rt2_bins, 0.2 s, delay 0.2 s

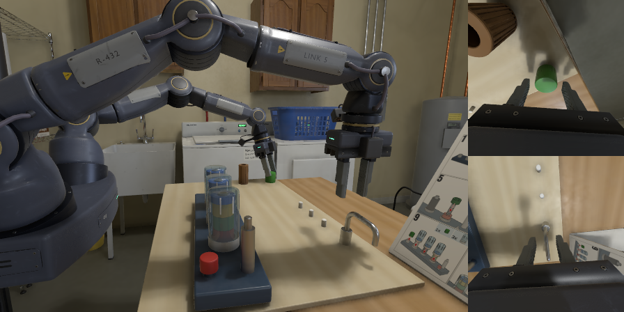R 672 -256 127, 1 7 -100, 100 -9 0, 36. L 714 227 52, 22 -20 -95, 67 74 0, 60. Base. Camera 315 -646 280, 27 95 -17, 96 -27 0

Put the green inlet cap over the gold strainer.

0 128 128 128 128 128 128 171 127 128 128 128 128 128 209 128 128 128
